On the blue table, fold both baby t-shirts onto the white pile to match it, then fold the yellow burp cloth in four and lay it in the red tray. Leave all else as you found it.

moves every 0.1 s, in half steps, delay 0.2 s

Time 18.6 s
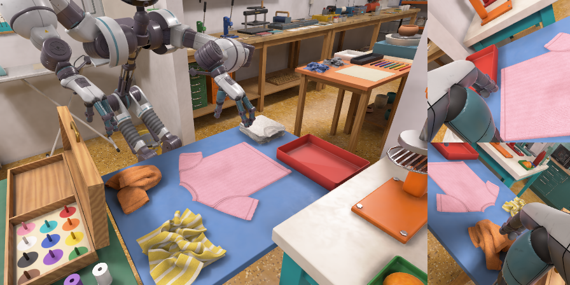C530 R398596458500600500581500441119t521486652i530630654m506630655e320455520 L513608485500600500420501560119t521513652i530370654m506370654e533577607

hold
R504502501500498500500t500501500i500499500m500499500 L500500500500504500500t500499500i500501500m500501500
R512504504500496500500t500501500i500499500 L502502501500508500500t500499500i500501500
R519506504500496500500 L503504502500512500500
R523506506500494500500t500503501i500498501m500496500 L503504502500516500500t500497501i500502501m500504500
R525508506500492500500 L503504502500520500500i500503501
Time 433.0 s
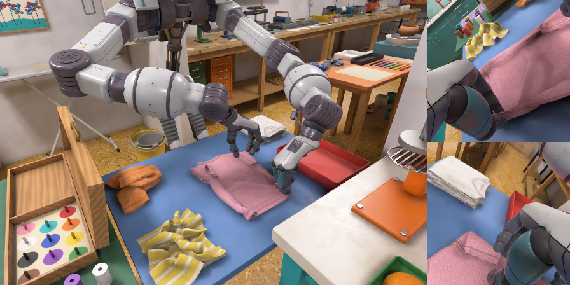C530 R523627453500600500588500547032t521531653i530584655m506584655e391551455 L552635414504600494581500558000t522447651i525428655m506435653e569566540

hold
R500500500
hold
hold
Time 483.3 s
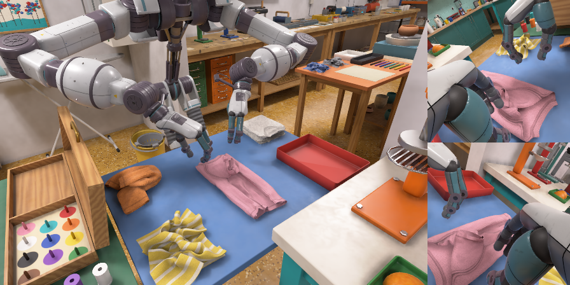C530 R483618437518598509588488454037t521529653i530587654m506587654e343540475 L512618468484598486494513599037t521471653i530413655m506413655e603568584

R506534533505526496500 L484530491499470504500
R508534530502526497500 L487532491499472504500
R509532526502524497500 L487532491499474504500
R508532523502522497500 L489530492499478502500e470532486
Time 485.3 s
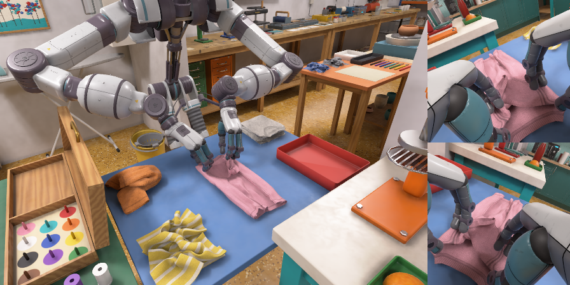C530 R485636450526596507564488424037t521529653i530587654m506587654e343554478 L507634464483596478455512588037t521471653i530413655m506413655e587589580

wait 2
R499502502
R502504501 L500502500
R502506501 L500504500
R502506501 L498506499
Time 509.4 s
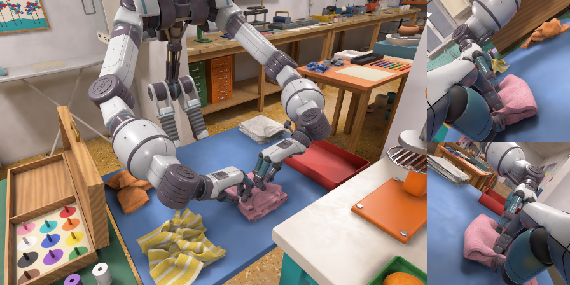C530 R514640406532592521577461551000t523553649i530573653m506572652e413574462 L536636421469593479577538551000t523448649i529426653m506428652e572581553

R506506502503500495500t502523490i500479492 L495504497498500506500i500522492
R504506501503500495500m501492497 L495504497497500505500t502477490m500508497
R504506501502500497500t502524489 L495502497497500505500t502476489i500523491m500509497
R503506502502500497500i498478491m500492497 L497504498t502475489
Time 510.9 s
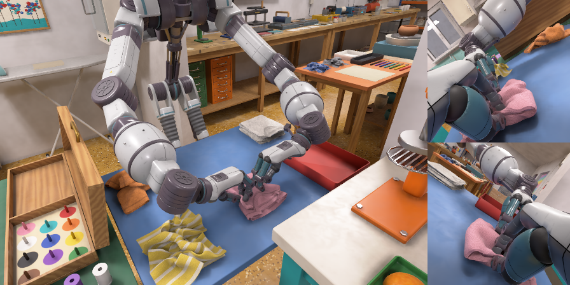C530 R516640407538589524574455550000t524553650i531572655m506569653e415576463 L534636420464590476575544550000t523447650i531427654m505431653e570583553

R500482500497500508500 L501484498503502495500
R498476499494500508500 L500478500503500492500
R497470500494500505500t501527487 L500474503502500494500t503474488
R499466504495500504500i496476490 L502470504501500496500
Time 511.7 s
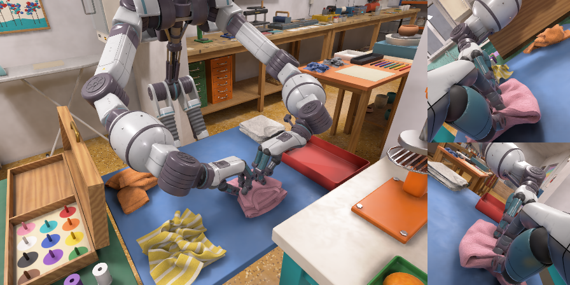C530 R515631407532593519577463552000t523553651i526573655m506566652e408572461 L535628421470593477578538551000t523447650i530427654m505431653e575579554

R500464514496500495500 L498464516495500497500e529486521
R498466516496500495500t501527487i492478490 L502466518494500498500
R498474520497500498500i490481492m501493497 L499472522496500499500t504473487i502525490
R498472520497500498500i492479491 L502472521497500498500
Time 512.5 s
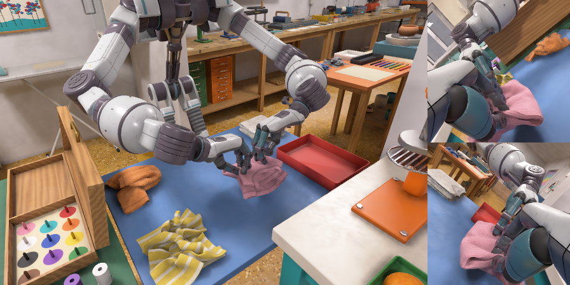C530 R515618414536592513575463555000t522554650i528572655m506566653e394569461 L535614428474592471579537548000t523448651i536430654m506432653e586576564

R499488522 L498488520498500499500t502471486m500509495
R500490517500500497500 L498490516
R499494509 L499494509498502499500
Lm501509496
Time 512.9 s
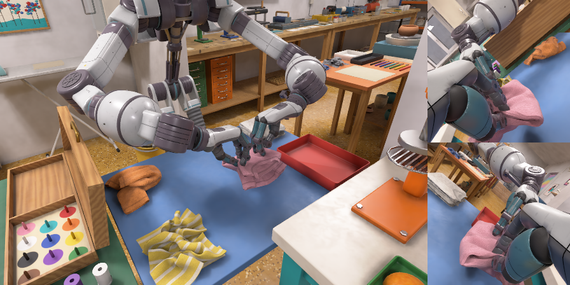C530 R515614419537592511574463556000t523554651i528572655m506566653e389569462 L535611433475592469580537547000t524448651i536430654m506433653e590576569

hold
hold
hold
hold
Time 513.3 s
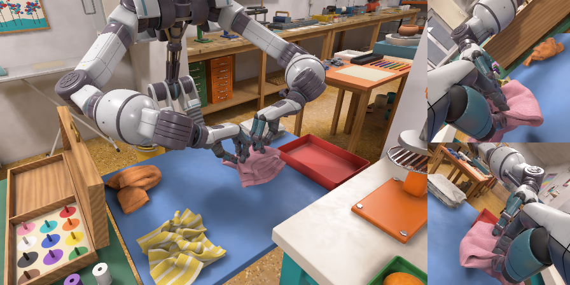C530 R515613420538592511574463556000t523554651i528572655m506566653e387569463 L535610434476592468580537546000t524448651i536430654m506433653e591576570

hold
hold
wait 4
R502500501e497482493
Re492466487
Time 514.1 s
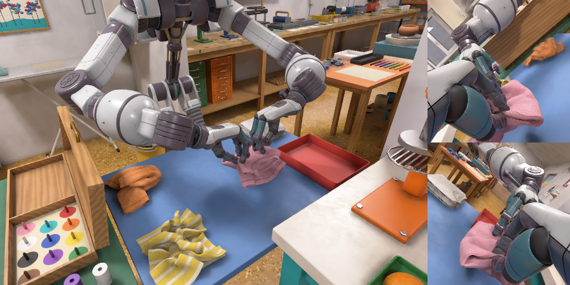C530 R515613420538592511574463556000t523554651i528572655m506566653e387569463 L535610434476592468580537546000t524448651i536430654m506433653e591576570

Re492458484
Re493458485
Re495456487
Re498458486
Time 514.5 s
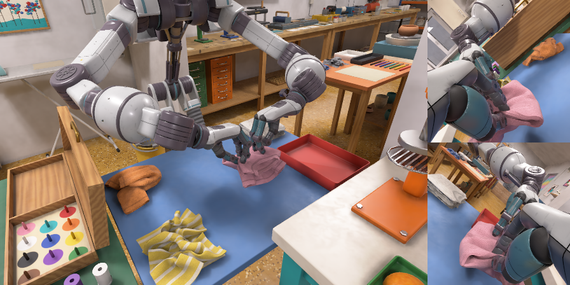C530 R515613420538592511574463556000t523554651i528572655m506566653e386563460 L535610434476592468580537546000t524448651i536430654m506433653e591576570

Re498458486
R500500500e499458487
Re500466490
Le504492501
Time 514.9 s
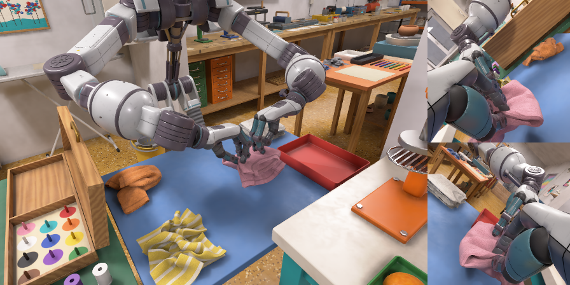C530 R515613420538592510574463556000t523554651i528572655m506566653e385554458 L535610434476592468580537546000t524448651i536430654m506433653e591576570

hold
hold
hold
hold
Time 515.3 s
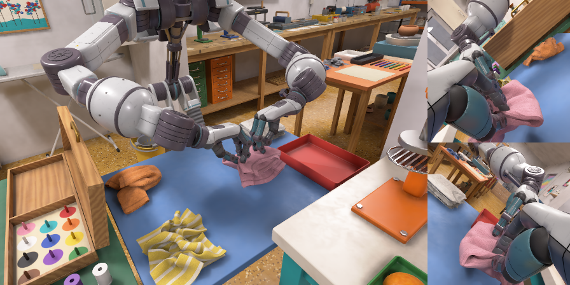C530 R515613420538592510574463556000t523554651i528572655m506566653e385549456 L535610434476592468580537546000t524448651i536430654m506433653e591575570

hold
hold
hold
hold
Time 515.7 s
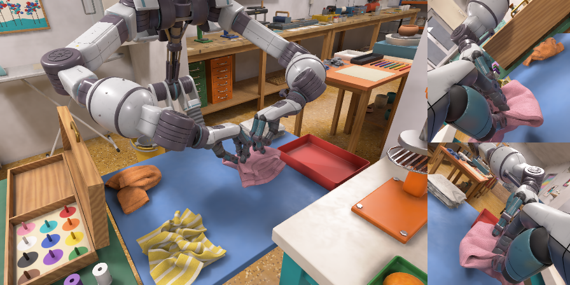C530 R515613420538592510574463556000t523554651i528572655m506566653e385550456 L535610434476592468580537546000t524448651i536430654m506433653e591575570

hold
hold
hold
hold
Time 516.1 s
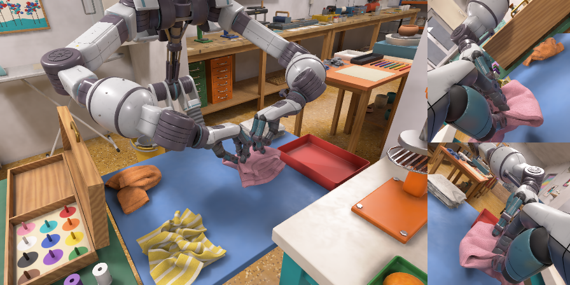C530 R515613420538592510574463556000t523554651i528572655m506566653e385550456 L535610434476592468580537546000t524448651i536430654m506433653e591575570

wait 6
R500496510 L502496511
R501492520 L502492521
R502490528 L505490528
R504488532 L504488532
R505488535 L506488536
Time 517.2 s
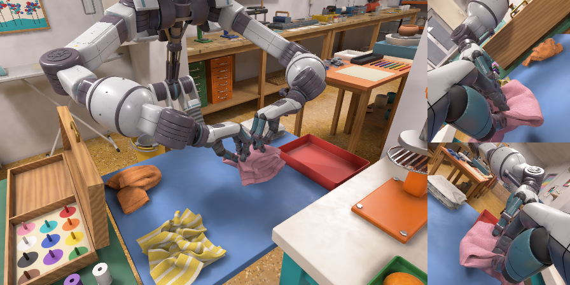C530 R515612422538592510574463556000t523554651i528572655m506566653e384549457 L535609436476592468580537547000t524448651i536430654m506433653e593575572

R505486538 L507486539
R506486543 L506486543502498501500
R508486547500500500500e483486503 L507486546
R509486550 L510488549
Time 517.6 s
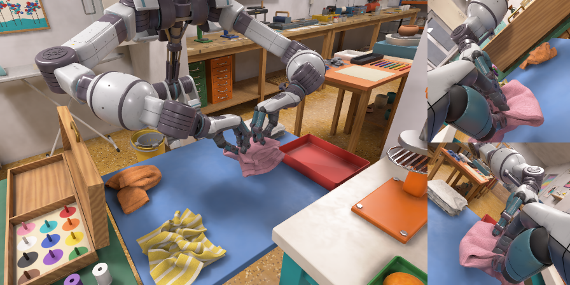C530 R516610429538592510574463556000t523554651i528572655m506566653e381548457 L536607444476592468580537547000t524448651i536430654m506433653e597574579

R510488551 L513488551
R511494554 L512492555e526492550
R512494555502500501500 L512492555
R514494556 L514494556503500500500
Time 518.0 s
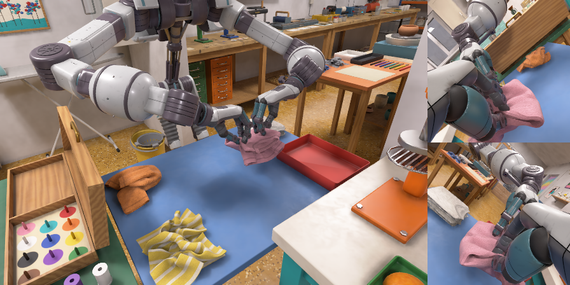C530 R518607440538592510574463556000t523554651i528572655m506566653e377546458 L538604454476592468580537548000t524448651i536430654m506433653e601574589

R515494559503500500500e498490499 L516494560503500502500
R517494563504500501500 L518494562503502502500
R519494563 L517496563503502502500
R519498563502500501500 L518498562
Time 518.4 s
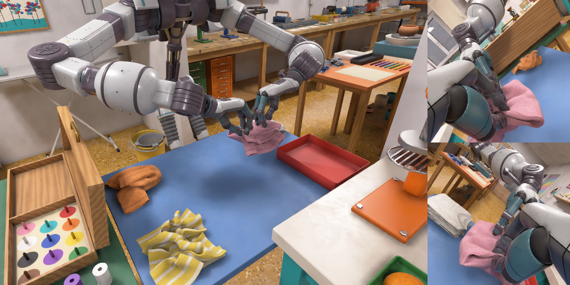C530 R521606452538592511575463556000t523554651i528572655m506566653e376545458 L541602466476592469579537548000t524448651i536430654m506433653e606572601

R519498563503500502500 L521496561503500502500
R521496561e515492493 L523496561e516484560
R523498561e517490493 L523498561503500502500e515482559
R526498557502500501500e523492492 L527498556503500502500e511484557
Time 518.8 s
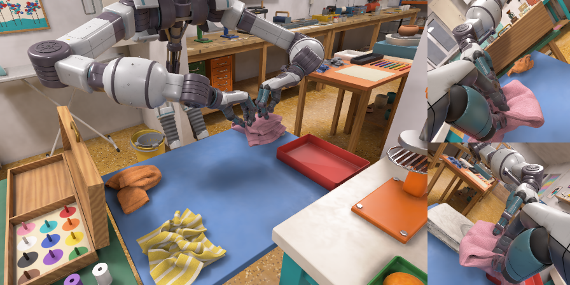C530 R525605466536592512575463555000t523554651i528572655m506566653e377544457 L545602480475592470579537549000t524448651i536430654m506433653e610570614

R527500556503500502500e527496492 L528500554503502502500e509486553
R531500554503498502500e531496490 L532502552503502502500
R533502550504500501500e539496490 L535502551505500503500
R536504550504500501500 L536504550
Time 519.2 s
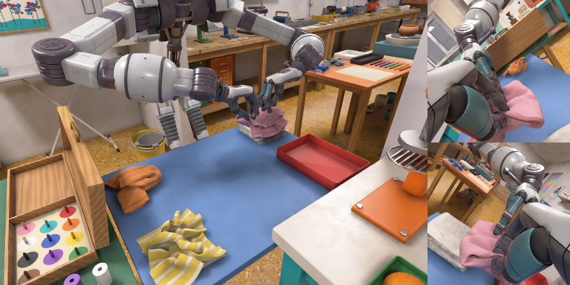C530 R530604478535593514576463554000t523554651i528572655m506566653e382542456 L551601492474592472579537549000t524448651i536430654m506433653e612567626

R535504547503500502500 L535506547504500501500
R533506543503500502500 L533506543504502501500
R530508538 L530508538505502503500
R526510533502500501500e533496494 L526510533
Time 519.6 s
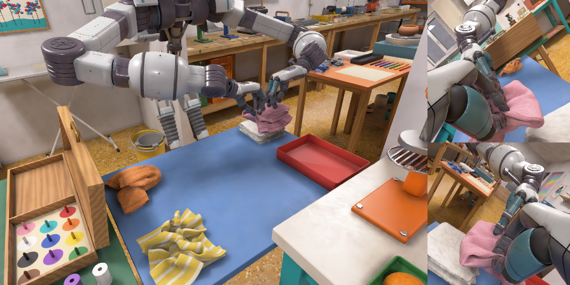C530 R538605489534593516576463553000t523554651i528572655m506566653e390541453 L558602503472593474578537550000t524448651i536430654m506433653e613564638

R522510528502500501500e531494495 L522510528502500501500
R518514523e525500496 L518516523
R513522519 L513522519
R511524515 L511524515503500500500
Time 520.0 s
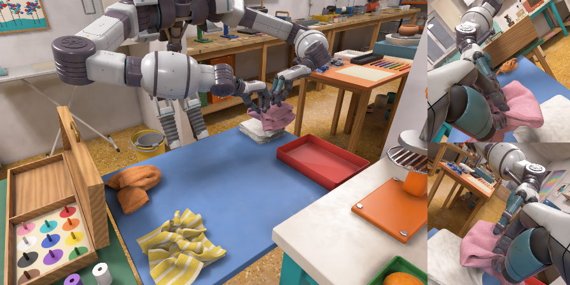C530 R543607497533593518576463553000t523554651i528572655m506566653e398540452 L564604511471593476578538550000t524448651i536430654m506433653e613562645

R509520511 L511522512
R505514506 L505514506
hold
L500500500
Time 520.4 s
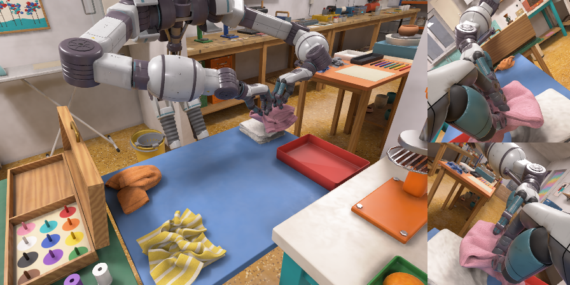C530 R546612500533593518576463553000t523554651i528572655m506566653e402543452 L566609514471593477578537551000t524448651i536430654m506433653e612562648

hold
hold
hold
hold
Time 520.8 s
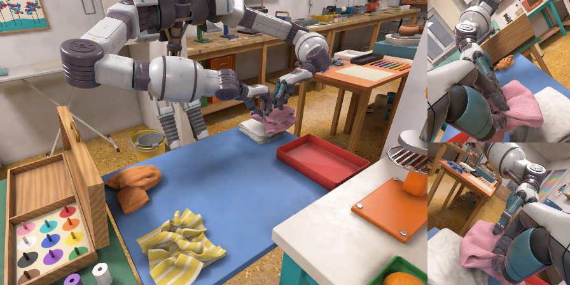C530 R546612500533593518576463553000t523554651i528572655m506566653e402543452 L567609514471593477578537551000t524448651i536430654m506433653e612562648

hold
hold
hold
hold
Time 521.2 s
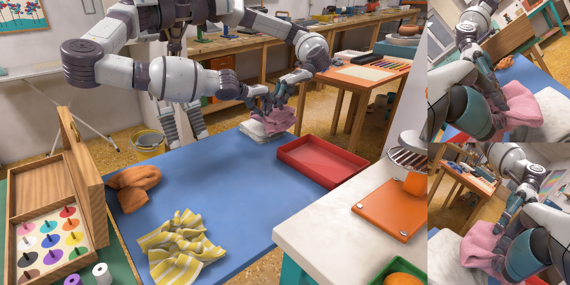C530 R546612500533593518576463553000t523554651i528572655m506566653e402543452 L567609514471593477578537551000t524448651i536430654m506433653e612562648

R496508499502500501500 L498506499
R494514498 L494514498500500503500
R492518497503500502500 L491518499
R491516499 L493518500502500501500
R492516501504500501500 L493516503503500502500e501500496
R491514506506500502500 L491516506503500502500
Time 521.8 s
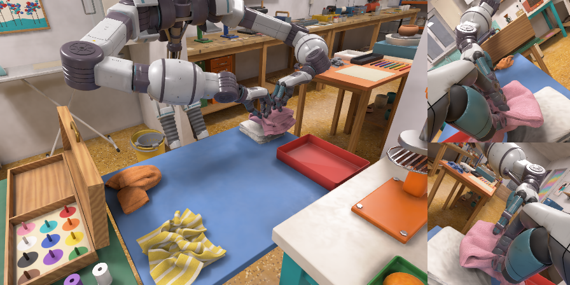C530 R545615500532593519577463552000t523554651i528572655m506566653e401545453 L565612514470593477577538551000t524448651i536430654m506433653e612564648

R490514510505500503500 L490514507505500503500
R490512515507500505500e500500500 L489512512507500505500
R487512518508500506500 L488510516508500506500
R487510518508500506500 L487510518508500506500
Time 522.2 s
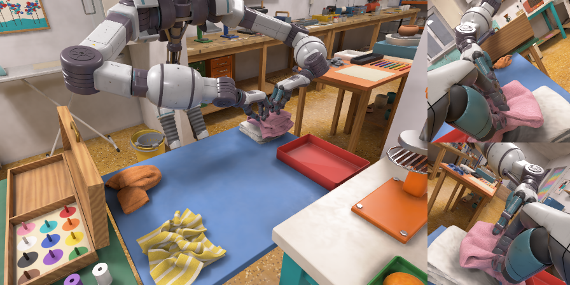C530 R543618501531593522577462551000t523554651i528572655m506566653e400548453 L564615515468593480577538552000t524448651i536430654m506433653e612564647

R487510518507500505500 L487510518507500505500
R487508518507500505500 L487510518507500505500
R487508518507500505500 L490508517507500505500
R488510516507500505500 L491510516507502505500
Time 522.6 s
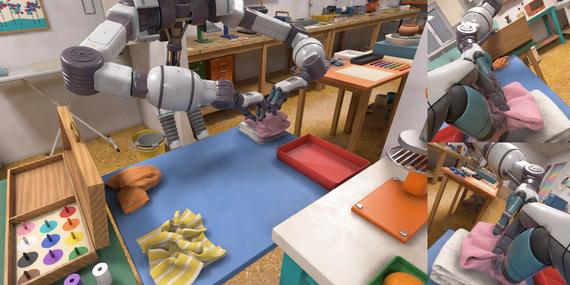C530 R540620505527592527579463549000t523554651i528572655m506566652e399549454 L561617519464592485575538554000t524448651i536431654m506433653e611565649

R491512513 L491512513
R493512510500500500500 L492512511500500500500
R494514508497500498500 L493512510497500498500
R494514508497500498500 L494512508497500498500
